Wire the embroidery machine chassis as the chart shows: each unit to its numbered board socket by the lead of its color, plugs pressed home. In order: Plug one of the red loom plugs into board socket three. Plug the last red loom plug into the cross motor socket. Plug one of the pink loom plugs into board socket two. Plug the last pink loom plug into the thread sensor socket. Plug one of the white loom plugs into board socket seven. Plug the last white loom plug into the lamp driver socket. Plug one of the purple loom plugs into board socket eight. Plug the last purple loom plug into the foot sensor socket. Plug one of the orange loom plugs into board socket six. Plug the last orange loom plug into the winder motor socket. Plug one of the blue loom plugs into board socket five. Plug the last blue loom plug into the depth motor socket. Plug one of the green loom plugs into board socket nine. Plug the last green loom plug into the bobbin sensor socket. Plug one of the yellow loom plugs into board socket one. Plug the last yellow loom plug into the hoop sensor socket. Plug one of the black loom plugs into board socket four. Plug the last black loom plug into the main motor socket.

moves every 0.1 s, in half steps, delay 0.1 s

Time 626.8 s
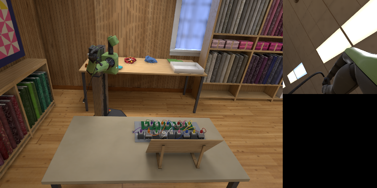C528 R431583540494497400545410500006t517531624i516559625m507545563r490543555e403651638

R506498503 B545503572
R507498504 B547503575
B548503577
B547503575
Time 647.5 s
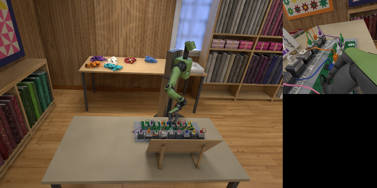C528 R582727551505571430400498491005t516531625i516557626m507545563r490543556e585700657

R497526497
hold
hold
R499516496503504497500t501519494i503482493
R497506497503508494500t499500500i500499500
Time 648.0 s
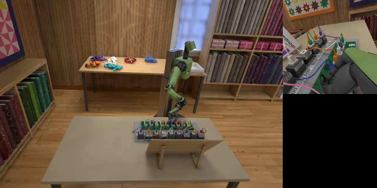C528 R582727551505571430400498490005t517531625i516557626m507545563r490543556e584700657

R499504499t500499500i499501500
R499506499501502499500t501498500i499502500
Rt501497499i500503499
R500498500t500494499i500508499m500500502r500499502
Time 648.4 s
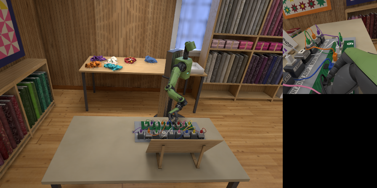C528 R582728550504572431400500494009t516528625i516559626m507545563r490543556e586700657

Rt499495500i499508500m500498504r500498506
Rt499499500i499505500m500497505r500497507
Rt498502500m499499507r500498506
R498498504501502501500t498503500m500500503r500499504
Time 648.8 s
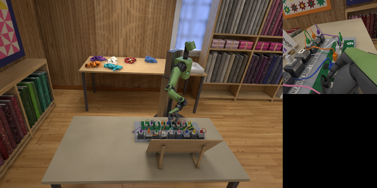C528 R582728550504572431400500494016t516524624i515567625m507543567r490541562e586699656

R497490520505506506500t499502500m500500502
R490480539510512510500m500500502
R474460552512518516500r500500501
R467444558511520520500t501497500i500503500m500500502
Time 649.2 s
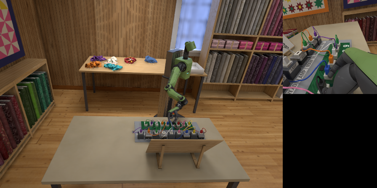C528 R580726554498575433400496499013t515527624i515567625m507542571r490540565e584699657

R500442561501506524500m500501502
R546452564492486527500t500497500
R576474569491472525500t500499500
R587494575492468521500
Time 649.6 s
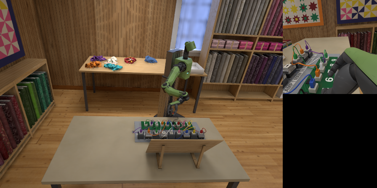C528 R581714567483573434402479502018t515524624i515570625m507543574r490540566e574695660

R582508579495468515500
R574514579498468510500
R560516570501474507500
R545516557504480504500
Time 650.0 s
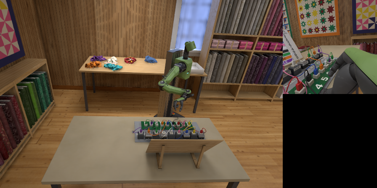C528 R598714584490568427408466481018t515524624i515570625m506543574r490540566e565692665

R526510531503488503500
hold
R503502500
hold
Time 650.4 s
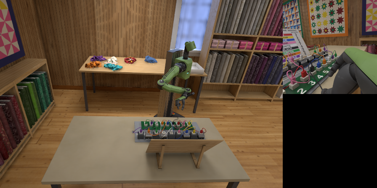C528 R604716591496568427411464471018t515524624i515570625m506543574r490540566e563691666

hold
hold
B499500505
B496500519
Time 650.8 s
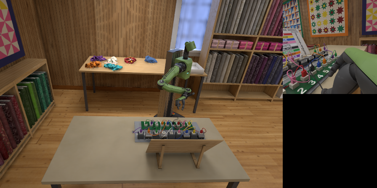C528 R604716591496569427411465471018t515524624i515570625m506543574r490540566e563691666

R501500501500500500500 B492500534
R503498503 B490500538
R501498501 B492500528
B497500511
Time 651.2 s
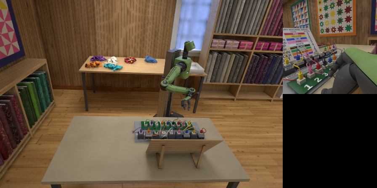C528 R621716592504569427414465462018t515524624i515570625m506543574r490540566e571691662

R499502499
hold
hold
hold
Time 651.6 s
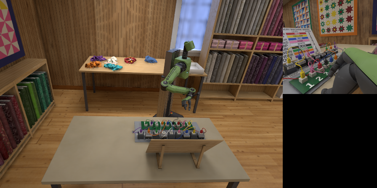C528 R621717592504569428415465462018t515524624i515570625m506543574r490540566e572691662

hold
hold
hold
hold
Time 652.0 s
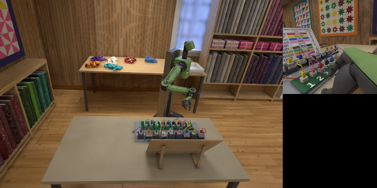C528 R622716592504569427415465461018t515524624i515570625m506543574r490540566e572691662

hold
R497530511504498499500
R494564522510498499500
R488590534514496498500
R482606542517496495500
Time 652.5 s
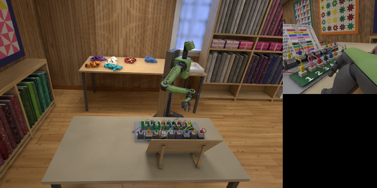C528 R621726595506572431415467459018t515524624i515570625m506543574r490540566e570695665

R474612552519498493500
R469610557519500493500
R461608561519504493500
R453606558517508492500
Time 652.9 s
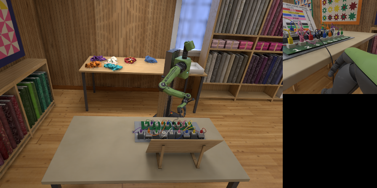C528 R616747605510579440414476454018t515524624i515570625m506543574r490540566e566699671

R441604548513514490500
R428598532507520487500
R422592502501528483500
R426584477495530480500
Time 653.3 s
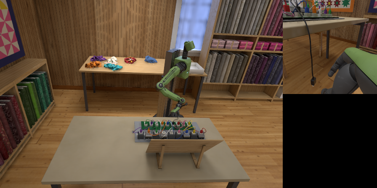C528 R602770616510584446409486461018t515524624i515570625m506543574r490540566e560704680

R454580477501520483500
R483572491507510487500
R499542499
R503514500503500497500
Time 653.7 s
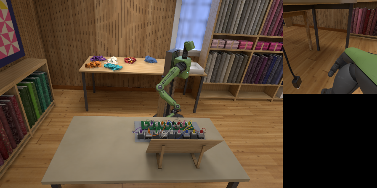C528 R592787612512583445403499476018t515524624i515570625m506543574r490540566e562713686

hold
hold
R506492478500486500500
R513488455499472499500
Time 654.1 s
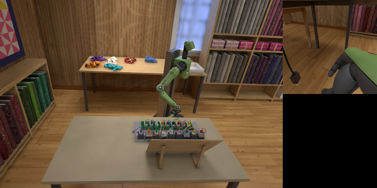C528 R592789612513583446403500476018t515524624i515570625m506543574r490540566e563714686

R516490447499476499500
R518494452499486499500
R514494471500492500500
R505496490
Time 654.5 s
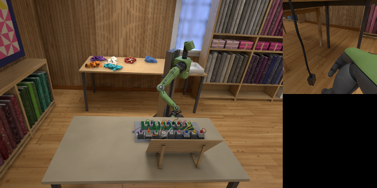C528 R596787602522582448408500461018t515524624i515570625m506543574r490540566e564712683

R499498499500500500500
hold
R501498499
R508498485
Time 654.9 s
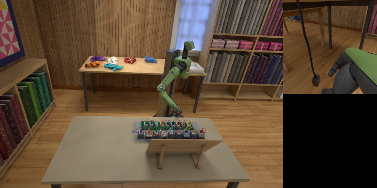C528 R596787600522583448408500460018t515524624i515570625m506543574r490540566e565712682

R514498471
R515500469
R513500476
R507498487
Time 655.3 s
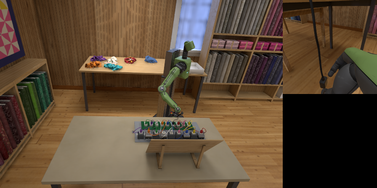C528 R599787595522583448408500460018t515524624i515570625m506543574r490540566e569715681

hold
hold
Rt500504500i500496500
Rt500505500
Ri500496500
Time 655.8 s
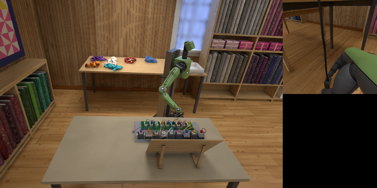C528 R600787594522583448408500460017t515524624i515570625m506543574r490540566e570716680

Rt500504500i500495500
Rt500504500
Ri500495500
Rt500504500i500495500
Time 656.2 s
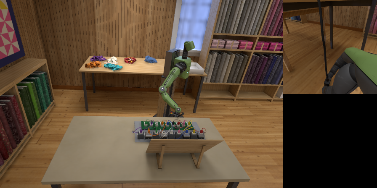C528 R600787594522583448408500460009t515530624i516564625m507543574r490540566e570716680

Ri500495500
Rt500503499i500497499
Rt500507497i501493497m500500498r500500498
Rt501512496i502489496m500500497r500500497
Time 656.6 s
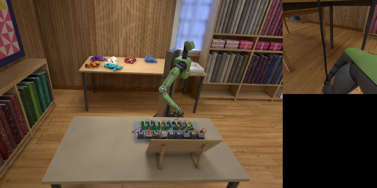C528 R600787594522583448408500460006t515531625i515561626m506543574r490540566e570716680

Rm500500497r500500497
Rm500500497r500500497
Rm500500497r500500497
Rm500500497r500500497
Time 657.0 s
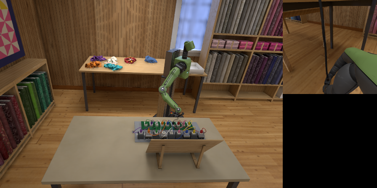C528 R600787594522583448408500460005t515532624i516561625m507544570r490540562e570716680

hold
Rm500500497r500501497
R498496504
R496484531499500501500
R497462555498498507500m500500497r500501498
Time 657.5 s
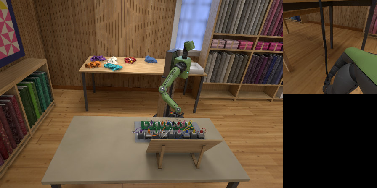C528 R599787594522582448408500460005t515532624i516561625m507544566r490541558e570716680

R500424547492492518500
R508390520488488528500
R521374499486484535500m500501499r500501499
R531368490483480538500
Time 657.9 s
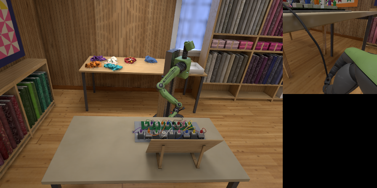C528 R599771603515582444411486456005t515533624i516561625m507544564r490542556e561702677

R540368490482478539500
R548370496482478542500
R555374506480478540500
R558382514480478538500
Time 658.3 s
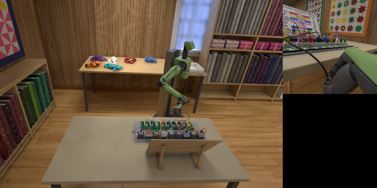C528 R608739601500575434431452446005t515533624i516561625m507545563r490543556e567675660

R553404519483482532500
R543426520486486526500
R524460513492492515500
hold
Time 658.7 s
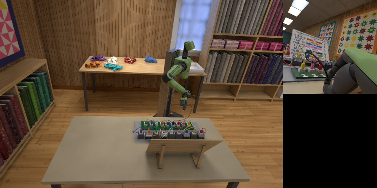C528 R618721604493567426449434445005t515533624i516561625m507545563r490543556e575664654

hold
hold
hold
hold
hold
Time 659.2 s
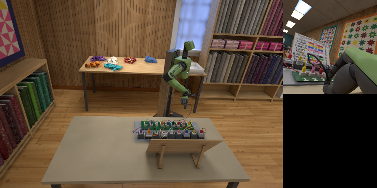C528 R619720605493566425451432445005t515533624i516561625m507545563r490543556e576663654

R500494500
R500482500e501480499
R500466500e503460497
R500452500e501452499
R500448503e500456500
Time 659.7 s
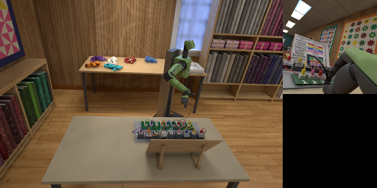C528 R619716604493566425451432445005t515533624i516561625m507545563r490543556e576659654

R499452501e500456500
R500462500e504454499
R500478500e504468499
R500492500
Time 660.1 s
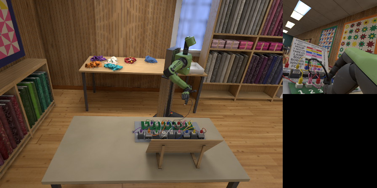C528 R619706605493566425451432445005t515533624i516561625m507545563r490543556e576649654

hold
hold
hold
hold
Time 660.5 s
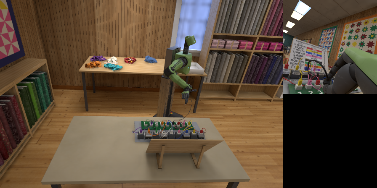C528 R619705605493566425451432445005t515533624i516561625m507545563r490543556e576648654

B503500498
B510500491
B520500481
B531499471
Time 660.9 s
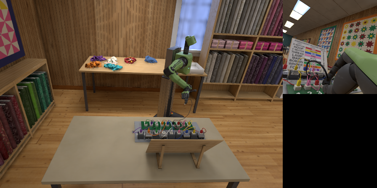C528 R617705603492566425450432446005t515533624i516561625m507545563r490543556e576648653

R503502497 B541499463
B550498456
B556498449
B561497443
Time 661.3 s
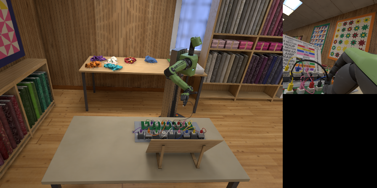C528 R612705594482566427444432453005t515533624i516561625m507545563r490543556e577648649

R499500499 B565496440
B566496439
B566496441
R500500500 B563497443
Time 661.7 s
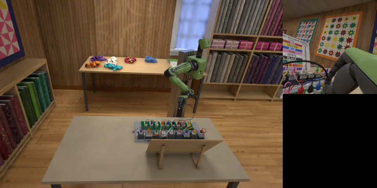C528 R601705581469566431436432464005t515533624i516561625m507545563r490543556e576648642

B559497447
B553497451
B546498458
B538498467
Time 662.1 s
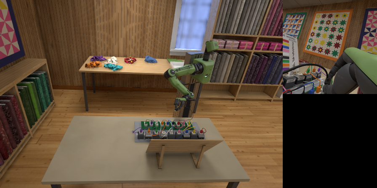C528 R589705571458566437431432475005t515533624i516561625m507545563r490543556e575648636

B527499476
R500498503 B516499486
hold
Rt502511497
